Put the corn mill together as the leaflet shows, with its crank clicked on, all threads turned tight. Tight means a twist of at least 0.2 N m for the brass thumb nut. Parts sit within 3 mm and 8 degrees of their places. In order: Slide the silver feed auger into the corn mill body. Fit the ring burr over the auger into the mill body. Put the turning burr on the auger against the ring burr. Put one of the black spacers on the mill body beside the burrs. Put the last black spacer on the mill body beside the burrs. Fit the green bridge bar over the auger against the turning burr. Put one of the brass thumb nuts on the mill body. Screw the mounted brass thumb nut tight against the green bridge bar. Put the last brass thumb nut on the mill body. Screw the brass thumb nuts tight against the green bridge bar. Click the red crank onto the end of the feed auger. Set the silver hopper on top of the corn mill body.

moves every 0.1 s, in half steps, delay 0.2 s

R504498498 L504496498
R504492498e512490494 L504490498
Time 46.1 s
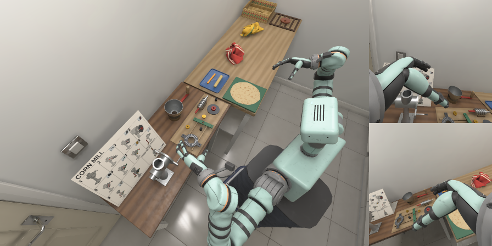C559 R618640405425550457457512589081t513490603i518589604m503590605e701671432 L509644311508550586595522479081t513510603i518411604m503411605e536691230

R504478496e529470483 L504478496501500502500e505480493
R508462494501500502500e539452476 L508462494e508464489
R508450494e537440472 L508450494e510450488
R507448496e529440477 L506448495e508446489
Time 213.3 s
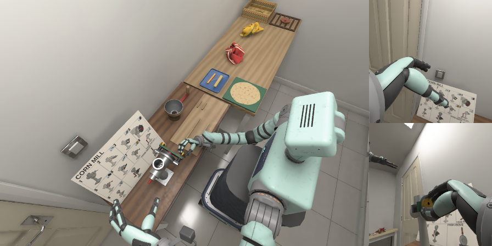C559 R499702326448502414442425533020t513523604i518555605m504555605e605733364 L471616262480550584597522510081t513510603i518411604m503411605e529658189

R501498497496500497500
R502498499487500482500
R501496497477500462500
R501496497472498456500
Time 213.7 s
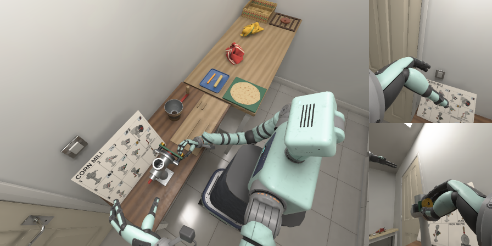C559 R498702325448501414440428535020t512523604i518555605m504555605e604733364 L471616262480550584597522510081t513510603i518411604m503411605e529658189

R501496497471498454500
R501496497470500452500t504515496m500496499e463446611
R502498499470500452500
R501498497471500454500
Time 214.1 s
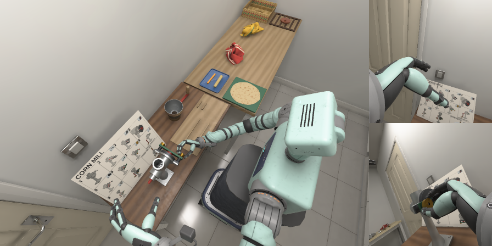C559 R498702325449500414421460547020t511522604i518554605m504555605e602728382 L471616262480550584597522510081t513510603i518411604m503411605e529658189

R501496497473500453500e456438559
R501496497472498451500e451426559
R501498497474498455500e451424550
R503498496484500472500
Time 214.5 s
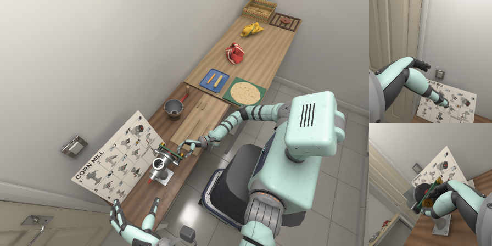C559 R498702325448499414414501552019t513522604i518554605m503555605e594717398 L471616262480550584597522510081t513510603i518411604m503411605e529658189

hold
hold
Rt501512497i499491497m500498499
Rt500504499i499497499m500499500
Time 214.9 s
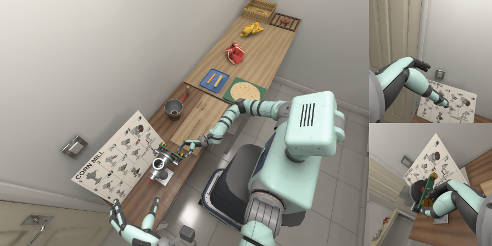C559 R498702325448499414416520551019t514522604i518555605m503554605e588707405 L471616262480550584597522510081t513510603i518411604m503411605e529658189

Rt500499500i500501500m500501500
Rt500498500i500501500m500501500
Rt500498500i500501500m500502500
R502496499t500498500i500502500m500503500
Rt500495500i500506500m500506500
R503496501498500501500t500494500i500508500m500508500
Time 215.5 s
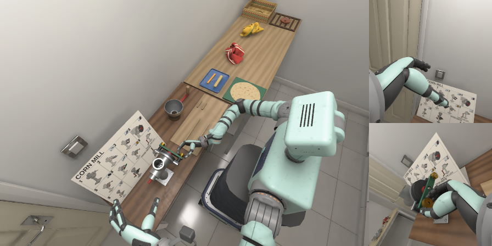C559 R498702325448500414416520550024t514520604i519558605m503556605e588707405 L471616262480550584597522510081t513510603i518411604m503411605e529658189

Ri499506500m500506500
Rt499497500
Ri499500500
hold
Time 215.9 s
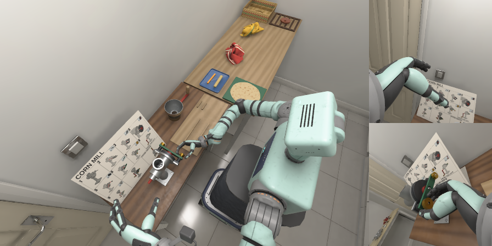C559 R498702325449499414416520550037t513515604i518565605m503564605e588707404 L471616262480550584597522510081t513510603i518411604m503411605e529658189

R503496501503500501500
R504496500512504507500
R505494502528508515500
R507494501545512525500
R506494499558514532500
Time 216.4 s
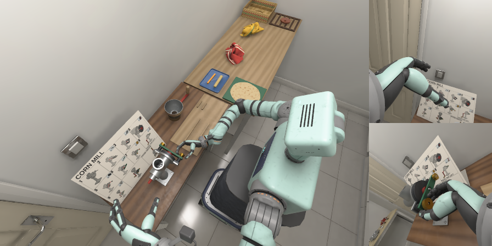C559 R498702325447503415416514553038t513514604i517565605m503564605e588707404 L471616262480550584597522510081t513510603i518411604m503411605e529658189

R505492497561516535500
R505492497563518534500
R505496497563518534500
R503498496563516534500
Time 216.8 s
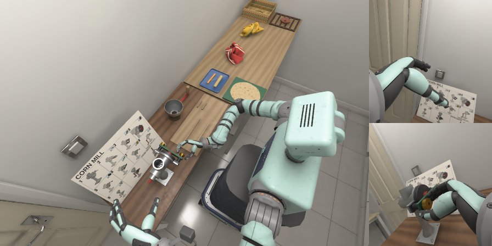C559 R498702325435523428425470559038t513514604i517565605m503564605e586706404 L471616262480550584597522510081t513510603i518411604m503411605e529658189

R501500497564516536500
R499500498561516535500
R499500498549514527500
R497498499534510519500
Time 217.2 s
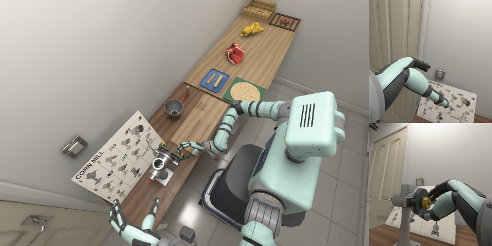C559 R498703325419534452446427541038t513514604i517565605m503564605e583706401 L471616262480550584597522510081t513510603i518411604m503411605e529658189

R485488510519504511500
R474478519
R496474506
R525472488
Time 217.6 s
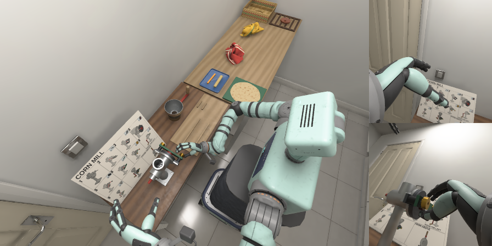C559 R494701327412532465458413526038t513514604i517565605m503564605e582706399 L471616262480550584597522510081t513510603i518411604m503411605e529658189

R540468476
R543472475t505508500
R544510476t506513500
R537552480
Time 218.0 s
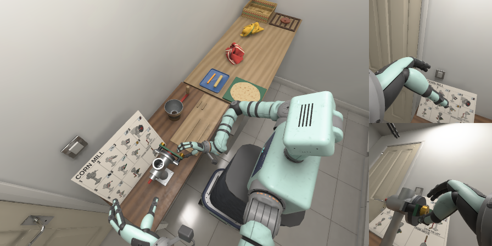C559 R498697324412532465458413526047t510505604i517565605m503564605e581705400 L470616262480550584597522510081t513510603i518411604m503411605e529658189

R508552498t500502500
R477534516t499499500
R461530526t499498500e487486504
R459526526m499490499e485484505
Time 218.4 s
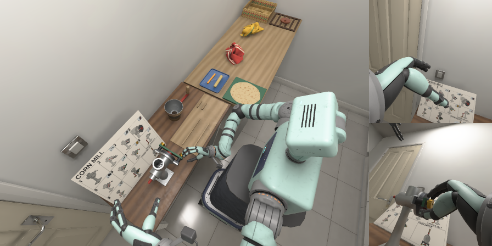C559 R503704321412531465458413526039t514516604i517565605m504571606e585711397 L471616262480550584597522510081t513510603i518411604m503411605e529658189

R460488528i499492499m500490499e480474510
R468448525i499489499m500497499e477462516
R494444505m500501500e483472511
R526460485i500499500e496494500
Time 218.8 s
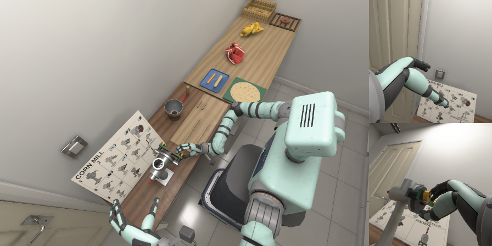C559 R494704327412532464458413527038t513514604i518566605m503563605e582707399 L471616262480550584597522510081t513510603i518411604m503411605e529658189

R542466477e500506496
R546472475t504507500e503510492
R544510476t505512500i500501500e513526485
R535550481e523538480
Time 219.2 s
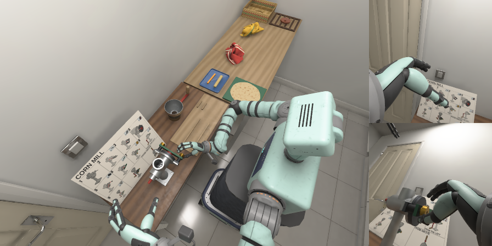C559 R498697324412532465458413526046t510506604i518563605m503564605e580704400 L471616262480550584597522510081t513510603i518411604m503411605e529658189

R506552499t500502500e514522489
R477534516t499499500
R463530525
R459524526m499490499
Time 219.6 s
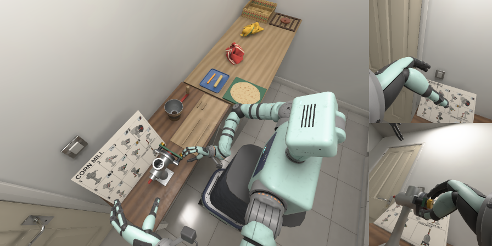C559 R503704321412531465458413527040t513515604i518564605m504571605e584710397 L471616262480550584597522510081t513510603i518411604m503411605e529658189

R459490526i499492500m500490499
R467448523i499489500m500497500
R495444504m500501500
R529460486i500499500
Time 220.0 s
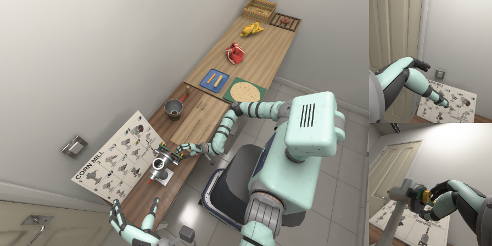C559 R494704327412532464458413527038t512514604i518566605m503563605e582707399 L471616262480550584597522510081t513510603i518411604m503411605e529658189

R540466478
R544470476t505507500i500502500
R544510476t506512500
R537552480t503508500e522534481
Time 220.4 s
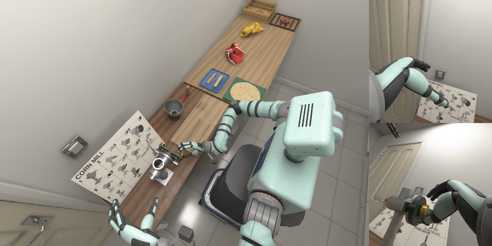C559 R498696324412532465457413526046t510505604i518564605m503564605e580704400 L471616262480550584597522510081t513510603i518411604m503411605e529658189

R505552497t500502500e511518490
R478532515t499499500
R478518515m499496500
Rm499491500
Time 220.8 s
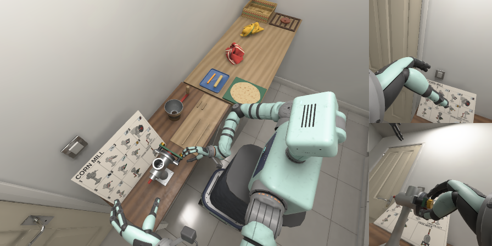C559 R503704321412531465458413527040t513515604i518564605m504571605e584709398 L471616262480550584597522510081t513510603i518411604m503411605e529658189

Rm499489499
R499506503i499493500m500488499
Ri498492500m500487499
Ri498490500m501487498
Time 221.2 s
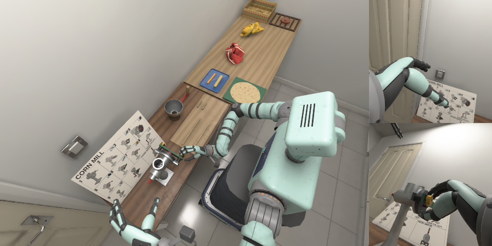C559 R501705323412531465458413527044t513514604i519571605m503571606e583708398 L471616262480550584597522510081t513510603i518411604m503411605e529658189

R497508504i498488499m501486497
R484518512i499487499m501486497
R472508520i499485499m501487497
R467468523i499484499
